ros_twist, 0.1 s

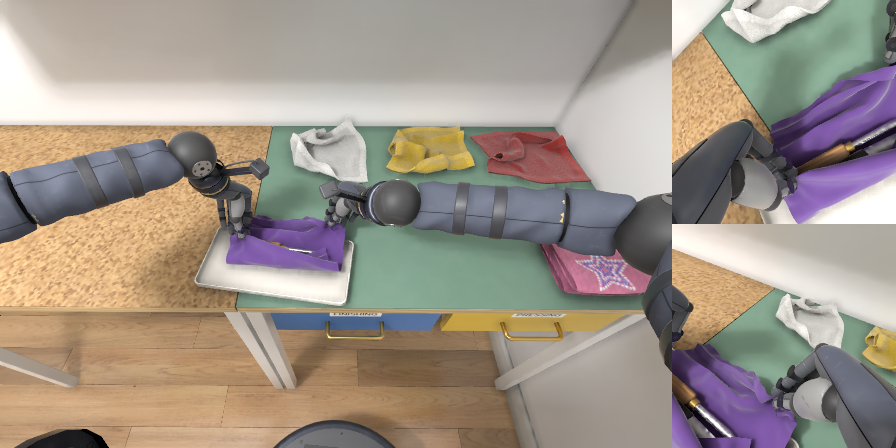R 555 52 864, -3 41 -91, 99 16 3, 0, tips 14 44 125, 22 54 127, 4 53 127, -13 47 122, -27 49 109. L 522 239 846, -41 -5 -91, -91 4 40, 0, tips 15 -37 124, 21 -48 125, 5 -47 125, -13 -47 121, -28 -49 109. Base. Head 5 52. Camera 125 7 1402, 61 5 -79, 9 -100 0

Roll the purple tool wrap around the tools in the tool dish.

right_twist: {linear: {x: 0.000, y: 0.000, z: 0.000}, angular: {x: 0.00, y: 0.00, z: 0.00}}
right_gripper: {position: 0.000}
right_thumb: {thumb_x: 0.000, thumb_y: 0.000, thumb_z: 0.000}
right_index: {index_x: 0.000, index_y: 0.000, index_z: 0.000}
right_middle: {middle_x: 0.000, middle_y: 0.000, middle_z: 0.000}
right_ring: {ring_x: 0.000, ring_y: 0.000, ring_z: 0.000}
right_little: {little_x: 0.000, little_y: 0.000, little_z: 0.000}
left_twist: {linear: {x: 0.005, y: -0.004, z: -0.004}, angular: {x: 0.00, y: 0.00, z: 0.00}}
left_gripper: {position: 0.000}
left_thumb: {thumb_x: 0.000, thumb_y: 0.000, thumb_z: 0.000}
left_index: {index_x: 0.000, index_y: 0.000, index_z: 0.000}
left_middle: {middle_x: 0.000, middle_y: 0.000, middle_z: 0.000}
left_ring: {ring_x: 0.000, ring_y: 0.000, ring_z: 0.000}
left_little: {little_x: 0.000, little_y: 0.000, little_z: 0.000}
cmd_vel: {linear: {x: 0.000, y: 0.000}, angular: {z: 0.00}}
head: {pan: 0.00, tilt: 0.00}
